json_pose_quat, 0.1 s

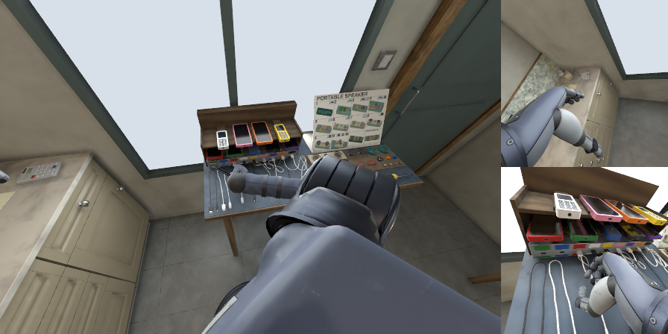R 455 -390 41, 41 6 -91, 25 -97 4, 8, tips 18 30 107, 18 64 108, 6 44 74, -10 40 66, -21 39 60. L 608 60 454, 0 0 -100, -100 0 0, 96, tips 15 12 123, 21 -106 124, 4 -106 125, -13 -107 122, -28 -104 102. Base. Head -53 50. Camera 97 -61 690, 39 -51 -76, -79 -61 0
{"right": {"position": [0.455, -0.390, 0.041], "rotation": [0.006, -0.970, -0.126, -0.210], "gripper": 0.008, "thumb": [0.018, 0.030, 0.107], "index": [0.018, 0.064, 0.108], "middle": [0.006, 0.044, 0.074], "ring": [-0.010, 0.040, 0.066], "little": [-0.021, 0.039, 0.060]}, "left": {"position": [0.608, 0.060, 0.454], "rotation": [0.000, 0.707, -0.707, 0.000], "gripper": 0.096, "thumb": [0.015, 0.012, 0.123], "index": [0.021, -0.106, 0.124], "middle": [0.004, -0.106, 0.125], "ring": [-0.013, -0.107, 0.122], "little": [-0.028, -0.104, 0.102]}, "base": [0.000, 0.000, 0.000], "head": [-0.917, 0.868]}

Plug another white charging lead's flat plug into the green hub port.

{"right": {"position": [0.449, -0.371, 0.043], "rotation": [0.041, -0.936, -0.279, -0.209], "little": [-0.021, 0.039, 0.059]}}
